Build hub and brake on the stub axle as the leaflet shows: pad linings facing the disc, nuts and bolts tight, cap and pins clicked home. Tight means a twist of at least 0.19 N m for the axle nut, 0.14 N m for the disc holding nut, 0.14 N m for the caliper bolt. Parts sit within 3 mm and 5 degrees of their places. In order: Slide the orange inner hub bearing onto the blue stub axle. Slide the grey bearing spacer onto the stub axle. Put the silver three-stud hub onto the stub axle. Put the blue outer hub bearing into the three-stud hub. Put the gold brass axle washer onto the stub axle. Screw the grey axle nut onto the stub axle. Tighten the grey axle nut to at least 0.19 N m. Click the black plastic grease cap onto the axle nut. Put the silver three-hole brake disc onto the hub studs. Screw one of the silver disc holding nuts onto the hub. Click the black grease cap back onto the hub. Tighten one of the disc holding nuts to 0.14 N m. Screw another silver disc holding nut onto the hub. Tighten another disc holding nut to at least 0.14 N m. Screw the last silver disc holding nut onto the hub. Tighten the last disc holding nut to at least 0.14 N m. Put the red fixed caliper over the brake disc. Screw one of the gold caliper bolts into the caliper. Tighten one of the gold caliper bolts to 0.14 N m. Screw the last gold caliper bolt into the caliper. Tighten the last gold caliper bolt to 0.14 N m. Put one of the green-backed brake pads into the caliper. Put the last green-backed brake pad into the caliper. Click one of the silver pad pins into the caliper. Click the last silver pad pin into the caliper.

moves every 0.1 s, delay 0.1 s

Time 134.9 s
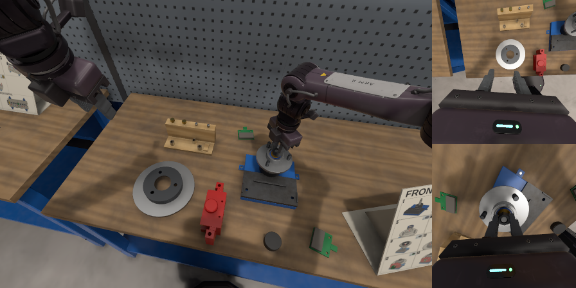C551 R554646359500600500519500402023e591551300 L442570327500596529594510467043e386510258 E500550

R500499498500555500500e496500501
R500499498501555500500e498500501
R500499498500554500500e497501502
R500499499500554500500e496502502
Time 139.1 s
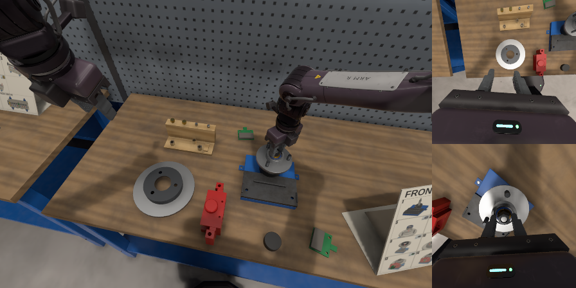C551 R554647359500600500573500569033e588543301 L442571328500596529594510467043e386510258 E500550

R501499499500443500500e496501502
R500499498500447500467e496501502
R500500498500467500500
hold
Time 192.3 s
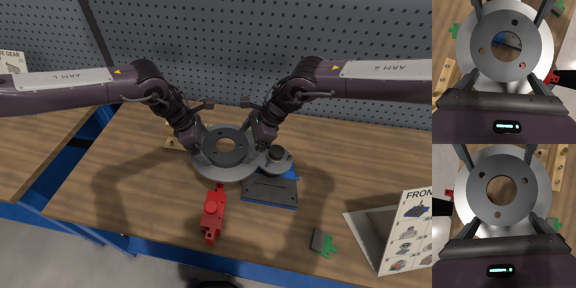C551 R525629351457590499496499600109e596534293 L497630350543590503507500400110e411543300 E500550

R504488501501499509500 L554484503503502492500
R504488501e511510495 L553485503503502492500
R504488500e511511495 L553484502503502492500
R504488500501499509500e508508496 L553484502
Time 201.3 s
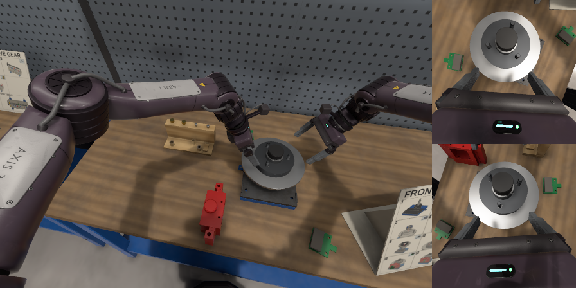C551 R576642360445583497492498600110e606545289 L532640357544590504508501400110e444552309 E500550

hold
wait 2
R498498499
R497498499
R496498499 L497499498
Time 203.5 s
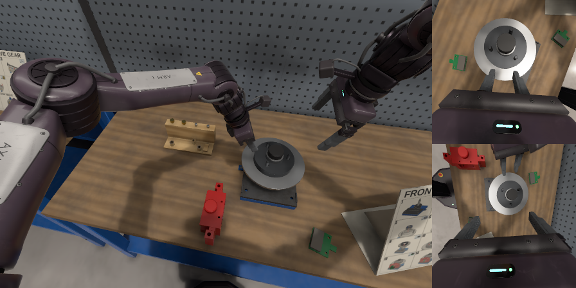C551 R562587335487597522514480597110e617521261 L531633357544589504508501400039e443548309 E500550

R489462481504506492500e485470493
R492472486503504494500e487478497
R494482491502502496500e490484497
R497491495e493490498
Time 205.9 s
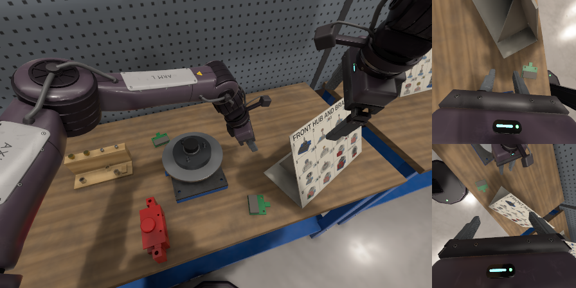C551 R558571328500596529520472594110e612509256 L531633357544590504508501400039e444548310 E500550

B500501479
hold
hold
hold
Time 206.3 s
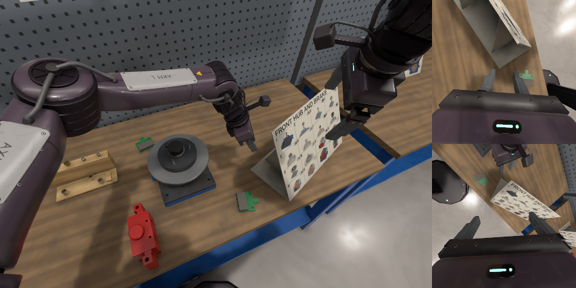C551 R558571328500596529520472594110e611509258 L531633357544590504508501400039e442548309 E500550

hold
hold
L491500498501498500500
L480501497501495501500
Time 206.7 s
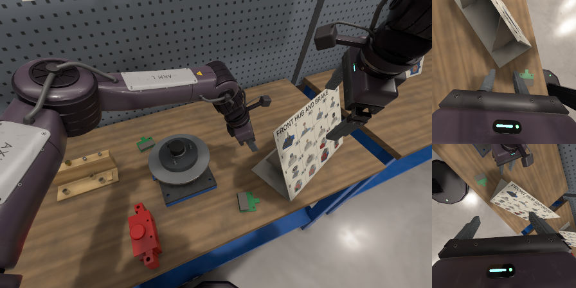C551 R558571328500596529520472594110e612510257 L531633357544590505508501400039e441548309 E500550

L466501497502492501500
L456502496503489501500
L448503495503487501500
L443504495503485502500
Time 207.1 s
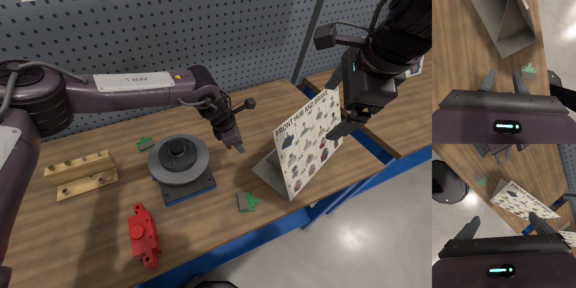C551 R558571328500596529520472594110e612509257 L516634356541590514522505403039e423548306 E500550

L440505495503484502500
L440505495502485501500
L440505494501485500500
L439505494500485501500
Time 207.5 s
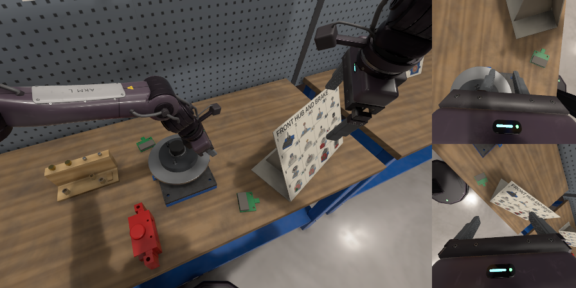C551 R559571328500596529520472594110e612510257 L490636355535590527544509411039e402549297 E500550

L439505495499486501500e467499475
L440505495497486501500e471498475
L441505495496486501500e474501475
L441504495495486501500e477500475
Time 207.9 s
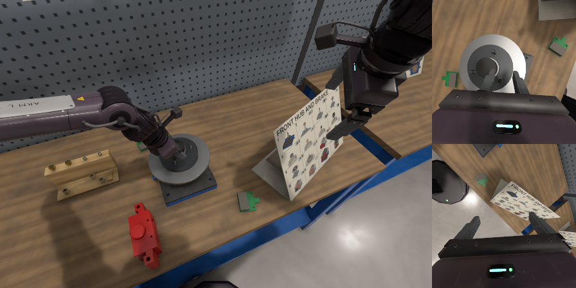C551 R559571328500596529520472594110e613509258 L463639353527591531563508423039e388549285 E500550

L440505494494486501500
L440505495493486502500
L440505495492486503500
L441504495491485503500
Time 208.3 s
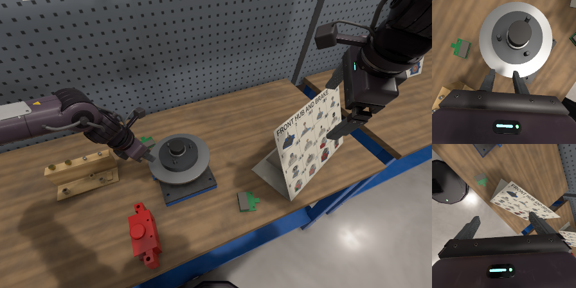C551 R559570328500596529520472594110e613509258 L437641351519594527578502437039e381549275 E500550

L441504495489485504500
L441505495488486504500e502496503
L441505495488486505500e506495509
L443505495488486506500
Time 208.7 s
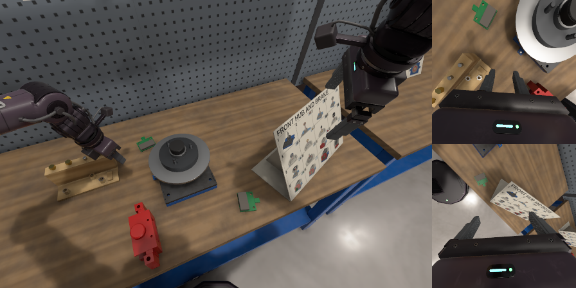C551 R559571328500596529520471594110e613509258 L410644349509599514590498456039e380548274 E500550

L451507495490488505500
L462510496492490505500
L478513497495494504500
L491513498
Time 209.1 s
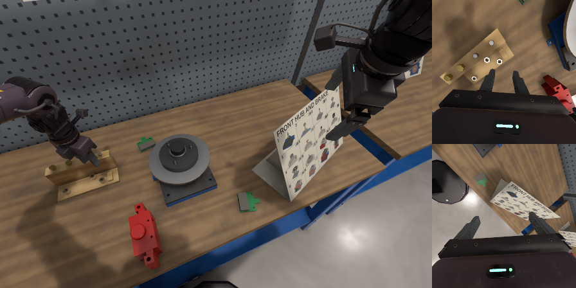C551 R559571328500596529520472594110e613510258 L390648348501600501596499473039e384550279 E500550

L498508499
hold
L502499499500500500500
hold
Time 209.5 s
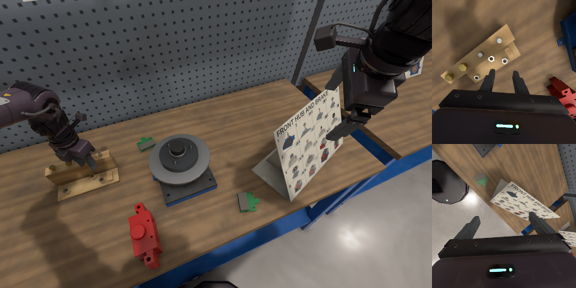C551 R559571328500596529520471594110e613510258 L389651348500600500596500473039e384551280 E500550

L501500499
L501506498500502500500
L502513498500503500500
L502520499500503500500
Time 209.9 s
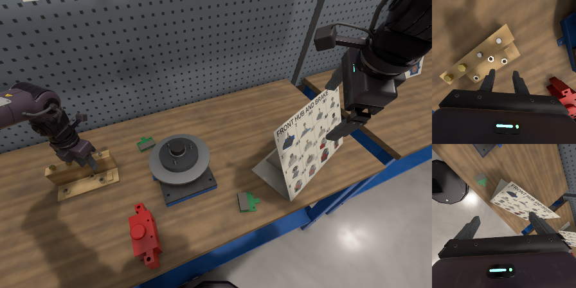C551 R559571328500596529520472594110e613510258 L389653348500600500596499472039e384552281 E500550

L501526499
L501529498
L501529499
L501527499
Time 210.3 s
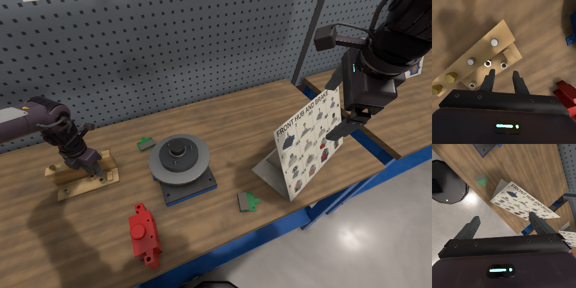C551 R559571328500596529520472594110e613510258 L389665348501600499595499470039e387558284 E500550

L501523499
L501516499
L501510498
L500505498
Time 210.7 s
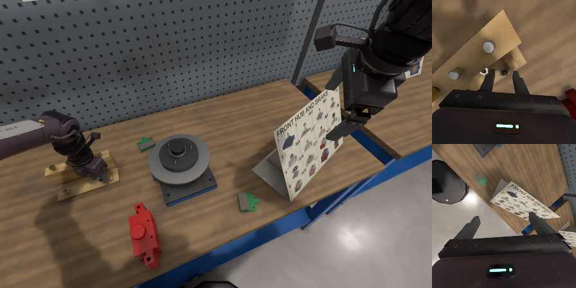C551 R559571328500596529520472594110e613510257 L390675348501600499595499470039e390563286 E500550

hold
hold
L501499499500500501461
hold
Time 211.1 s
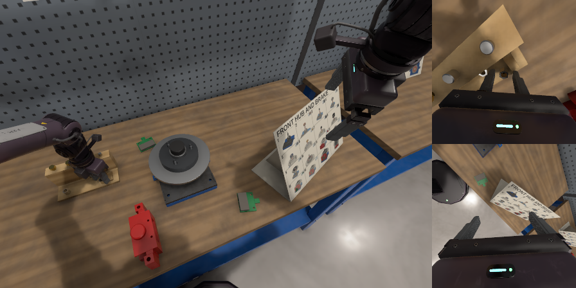C551 R559571328500596529520471594110e613510258 L389676348500600500595500470039e390563286 E500550

hold
hold
hold
hold
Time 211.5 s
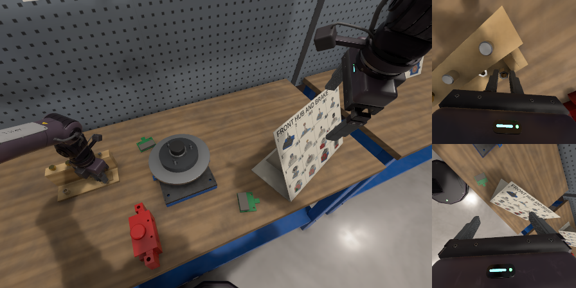C551 R559571328500596529520472594110e613510258 L389676348500600500595500470019e390563286 E500550

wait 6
L502499499
hold
L502499499
hold
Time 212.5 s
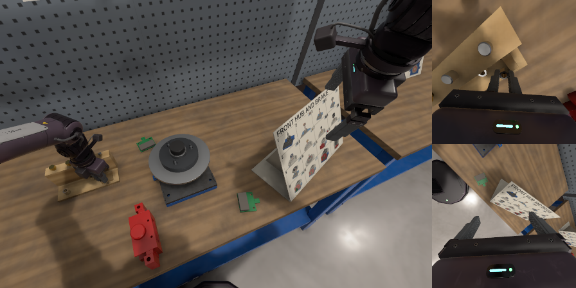C551 R559571328500596529520472594110e613510258 L390676348500600500595500470019e390563286 E500550

hold
L501490499
L502480499500499500500
L506474501501491500500
L512473502500480500500
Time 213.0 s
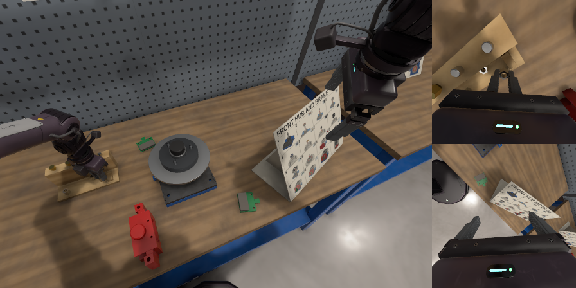C551 R559571328500596529520472594110e613510257 L391669348500600500597500475019e388560284 E500550

L520477506500467499500e503495505
L526483509500457500500e508500508
L529486510499452500500e511504510
L530487509500451500500e511504512
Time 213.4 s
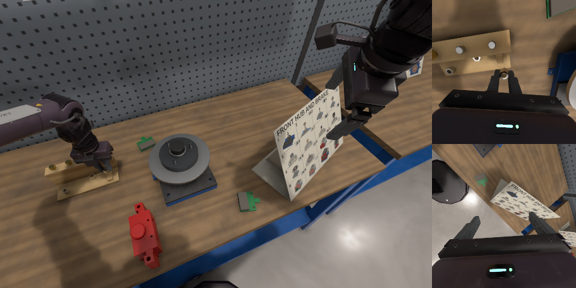C551 R559571328500596529520471594110e613509258 L401661352500600500594500535019e389558286 E500550

L530487509500451500500
L529486509500451500500
L528486509500451500500
L529486509500451500500e516501513
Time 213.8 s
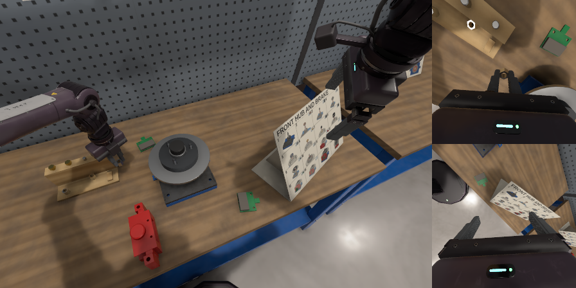C551 R559571328500596529520471594110e613509257 L414655357500600500545500589019e394560290 E500550

L529487509500451500500e519492517
L530486510500451500500e521488517
L529486510500451499500e521487516
L529486509500451499500e522487515
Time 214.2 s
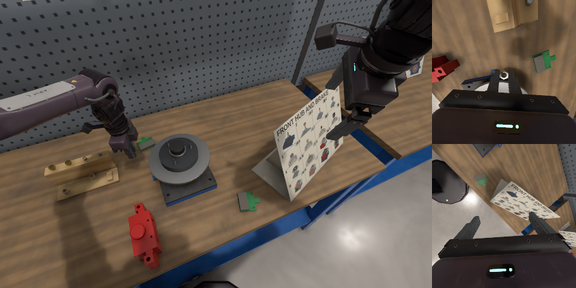C551 R559571328500596529520472594110e612509257 L427649361500600500472500596019e401555296 E500550

L529486509500451500500e525487515
Re499500503 L528486508500450500500e525488515
L528486509500450500500e524493514
L529486509500451500500e526495513
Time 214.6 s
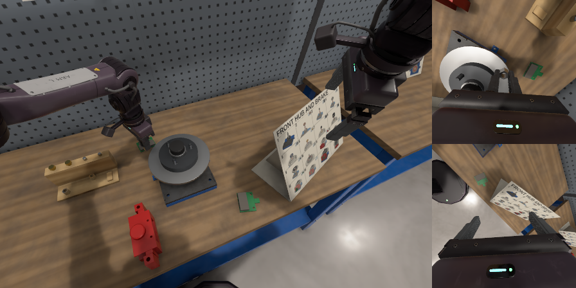C551 R559571328500596529520472594110e613510257 L439644366500600500414500551019e410551302 E500550

L529487509500451499500e527493512
L527487509500452499500e527495510
Re498500502 L524490508500457500500e527497509
L520495506500464500500e524502508
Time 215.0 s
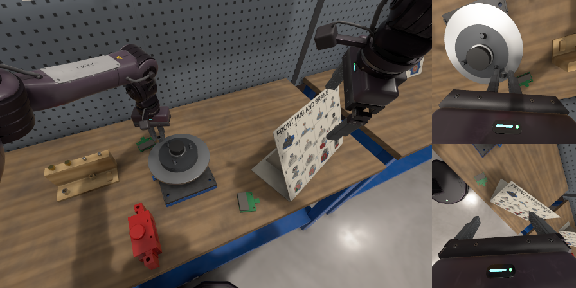C551 R559570328500596529520472594110e612509257 L451638370500600500402500482019e421547306 E500550

L513504503501477500500
L505514499500489500500
L501509500
hold
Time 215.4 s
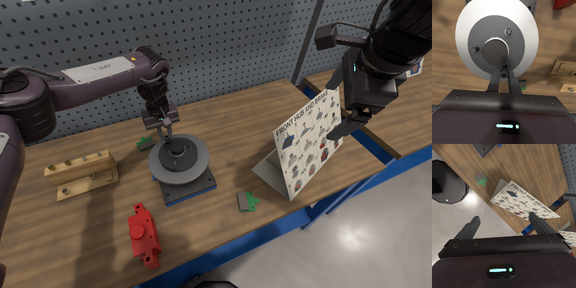C551 R559571328500596529520472594110e612510257 L455642372500600500408500461019e425551307 E500550

hold
hold
L499499498
hold
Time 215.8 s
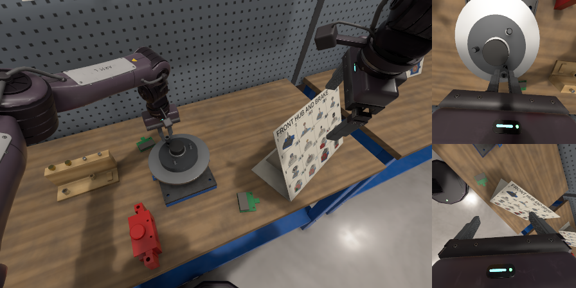C551 R559571328500596529520472594110e612510257 L455642372500600500408500461019e425551307 E500550

L498500498
L498500498500499500500
hold
hold
hold
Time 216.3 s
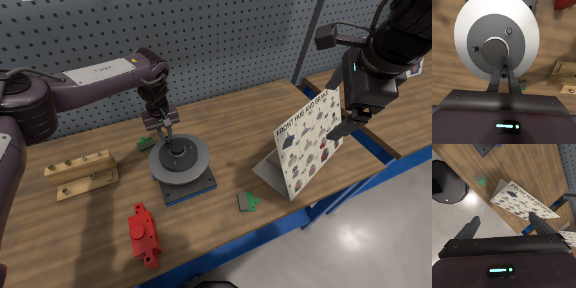C551 R559571328500596529520472594110e612510257 L455642372500600500408500460019e425551307 E500550

L499501497
L498503497
L498505498
L498505498
L499504498
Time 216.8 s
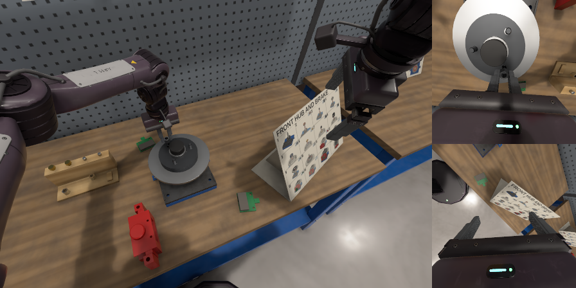C551 R559571328500596529520472594110e612510257 L454644372500600500408500460019e424552307 E500550

L499504498
L500505498
L500505498
L499504498
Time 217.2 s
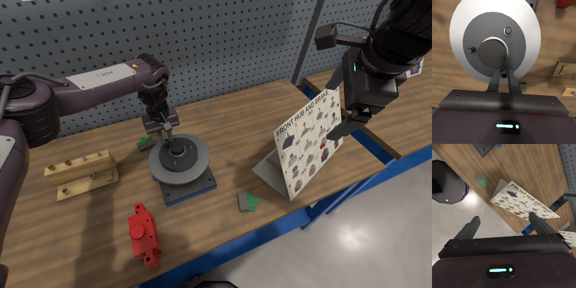C551 R559571328500596529520472594110e612510257 L454646372500600500408500460019e425553307 E500550

L499504498
L499504498
L500504498
L499503498
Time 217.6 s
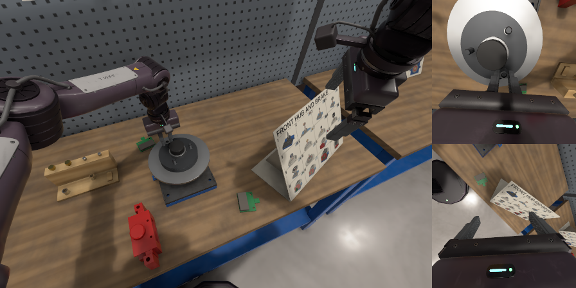C551 R559571328500596529520472594110e612510257 L454649372500600500408500460019e425554307 E500550

hold
hold
L500500499500524500500
L499500500500547500500
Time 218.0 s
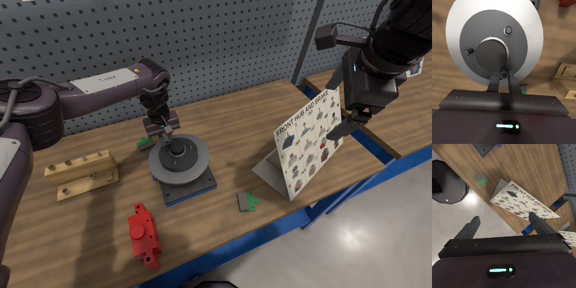C551 R559571328500596529520472594110e612510257 L454649372500600500407500464019e426554307 E500550

L499500500500555500500e510488503
L500500500500555500500
L500500500501555501500
L500500500501555501500e505499502
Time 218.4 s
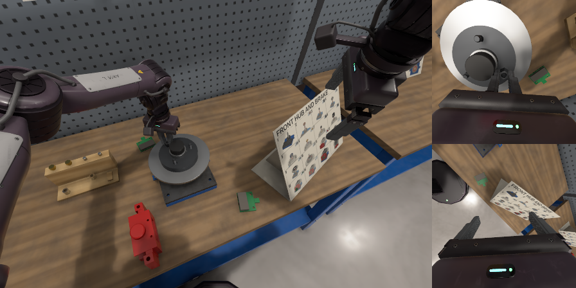C551 R559571328500596529520471594110e612510258 L454649372501600500410501544019e428549308 E500550

L500500499501556501500e503504501
L500500499501556500500e503504500
L500500499501555500500
L500500499501555500500e503501501
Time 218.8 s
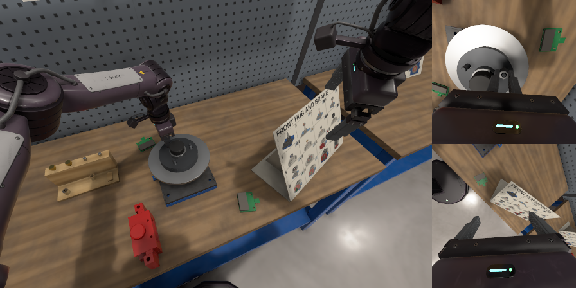C551 R559571328500596529520472594110e612510258 L454649372500600500474501596019e428549308 E500550

L500500499501555501500e503505501
L500500499501555500500e503505500
L500500499501555500500e503503500
L500500499500555500500e504504502
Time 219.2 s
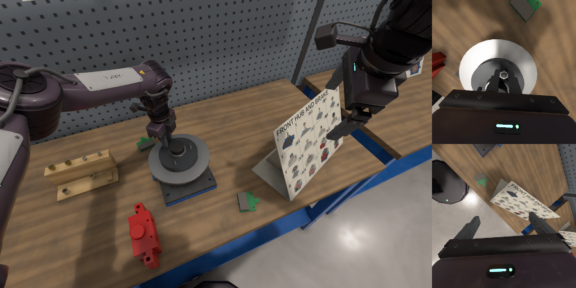C551 R559570328500596529520472594110e612509257 L454649372500600500554500584019e428549308 E500550

L500500499500555500500
L500500499501555500500e504500500
L500500499500555500500e503504502
L500500499500555500500e503504502
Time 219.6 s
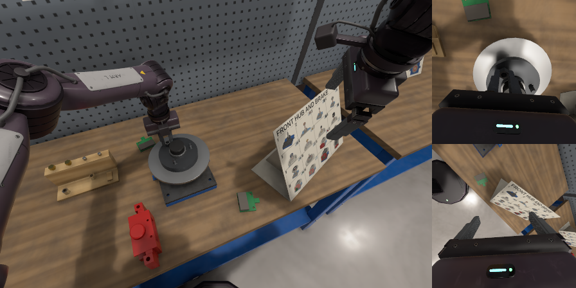C551 R559571328500596529520471594110e612510257 L454649372500600500599500515019e428549308 E500550

L500500498500555500500e503504501
L499500496500556500500e503502500
L498500493499557500500e503503501
L497500494499556501500e505504502
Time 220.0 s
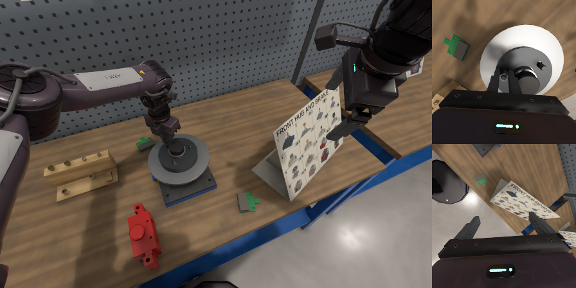C551 R559571328500596529520472594110e612510256 L455649372500600501577500437018e427549307 E500550

L496500495499556501500e506503502
L495501496500555501500e505502501
L494501497500555501500e506501501
L494501498500551501500
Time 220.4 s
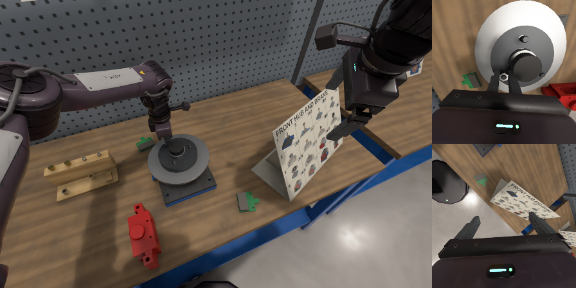C551 R558571328500596529520471594110e612510257 L455649372501600500504500400018e427548308 E500550

L493501499501531502500
L494501500501511502500
hold
L494501501
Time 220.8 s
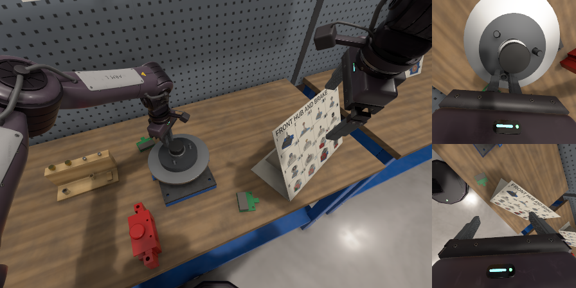C551 R558571328500596529520472594110e612509258 L455649372501600500465500406018e428547308 E500550

L494501501500499501510
L494500501500499501507
L494499501
hold
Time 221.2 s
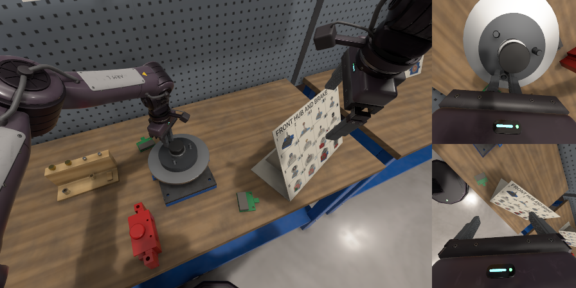C551 R558571328500596529520472594110e612509258 L455649372501600499465500406018e429547308 E500550

hold
L497499499501499500500
hold
hold
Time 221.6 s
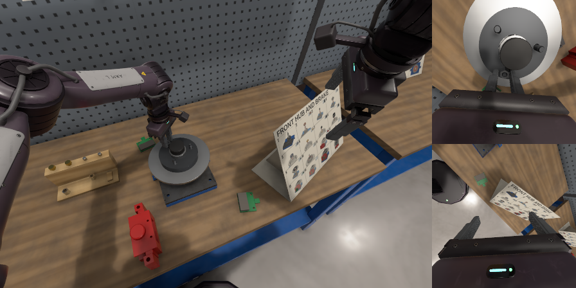C551 R559571328500596529520472594110e613510257 L454649372500600500466500406025e429546307 E500550

hold
hold
hold
hold
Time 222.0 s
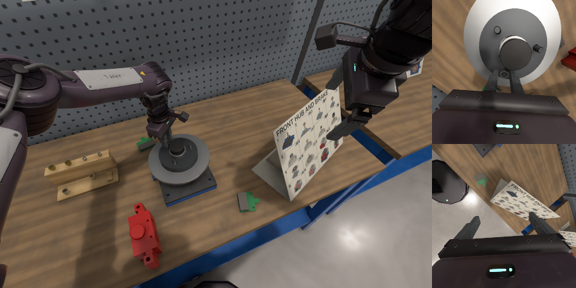C551 R559571328500596529520471594110e612510257 L454649372500600500466500406025e428546308 E500550

L499493498
L499485498
L500479498500499500500
R499499498 L501477496499495500500
